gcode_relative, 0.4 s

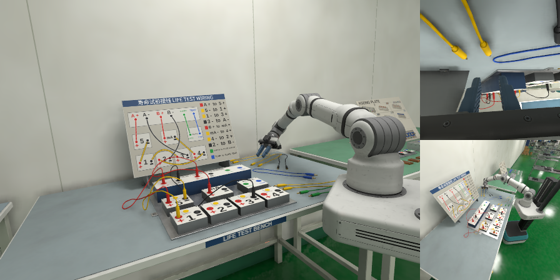R 598 -361 66, 18 80 -57, -98 21 -1, 26. Base. Camera 33 874 421, 58 -79 -19, -81 -58 -7

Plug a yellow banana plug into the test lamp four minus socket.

G91 G1 X2.5 Y-1.7 Z-28.7
